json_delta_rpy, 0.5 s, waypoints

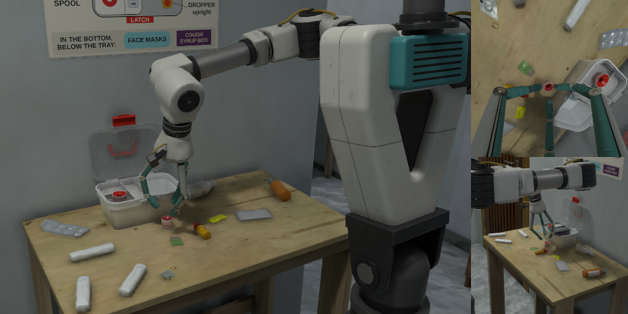R 523 136 64, 27 -2 -96, 96 1 27, 37, tips 0 -25 199, 21 13 199, -22 12 200. Base. Camera -397 578 558, 78 -53 -35, -55 -83 3

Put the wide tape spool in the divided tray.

{"arm": {"position": {"x": 6.2, "y": -0.7, "z": -43.2}, "rotation": {"roll": 0.3, "pitch": 0.1, "yaw": 0.0}, "thumb": {"thumb_x": 0.0, "thumb_y": -0.1, "thumb_z": 0.0}, "index": {"index_x": 0.1, "index_y": 0.0, "index_z": -0.1}, "middle": {"middle_x": -0.1, "middle_y": 0.1, "middle_z": -0.1}}, "base": {"forward": 0.0, "left": 0.1, "turn_left": 0.0}}
